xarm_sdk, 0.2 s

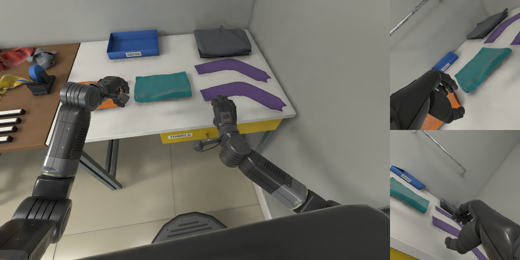R 483 -166 897, 67 -6 -74, 74 -6 68, 44, tips 15 17 124, 21 76 126, 4 76 125, -13 77 121, -28 78 109. L 590 169 922, 25 -7 -97, -93 25 -26, 42, tips 15 -18 125, 21 -75 125, 4 -75 125, -13 -76 122, -27 -78 109. Base. Head -10 56. Camera 64 -13 1433, 54 -10 -83, -18 -98 0
right.set_servo_cartesian([483.0, -166.4, 897.3, 137.5, 0.3, 85.3])
right.set_gripper_position(385)
right.move_thumb(15.2, 17.5, 124.3)
right.move_index(21.2, 76.2, 125.8)
right.move_middle(4.3, 75.8, 125.2)
right.move_ring(-12.7, 76.7, 121.5)
right.move_little(-27.8, 78.4, 109.3)
left.set_servo_cartesian([589.9, 168.9, 922.4, -164.9, 0.1, -105.2])
left.set_gripper_position(371)
left.move_thumb(14.8, -18.4, 124.5)
left.move_index(20.8, -75.3, 124.8)
left.move_middle(4.0, -75.4, 125.1)
left.move_ring(-13.0, -75.9, 121.8)
left.move_little(-27.5, -77.6, 109.4)
base.move(0.0, 0.0, 0.0)
head.move(-10.1, 56.0)

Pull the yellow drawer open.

right.set_servo_cartesian([455.0, -181.4, 878.3, 133.4, -0.3, 86.3])
right.set_gripper_position(388)
right.move_thumb(15.2, 18.0, 124.3)
right.move_index(21.2, 76.3, 125.8)
right.move_middle(4.3, 75.3, 125.2)
right.move_ring(-12.9, 76.0, 121.6)
right.move_little(-27.7, 78.6, 109.3)
left.set_servo_cartesian([590.0, 169.0, 922.4, -165.0, 0.1, -105.2])
left.move_thumb(14.9, -18.5, 124.5)
left.move_middle(3.6, -75.5, 124.6)
left.move_ring(-13.0, -76.0, 121.8)
left.move_little(-27.4, -77.4, 109.8)
base.move(0.2, 0.2, 0.0)
